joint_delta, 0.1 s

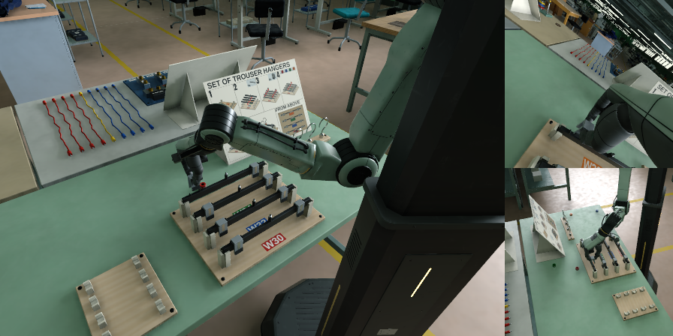R joints -94 9 109 -32 -95 51, 143 504 139, 1 1 -100, 84 55 1, 4, tips 20 39 148, 21 72 150, 8 54 76, -14 52 67. Torso joints 747. Base. Camera -513 367 709, 77 -3 -63, -3 -100 2

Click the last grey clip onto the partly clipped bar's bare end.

R497498495503501505496t502514496i502487496m500500501r500500500 B500500500
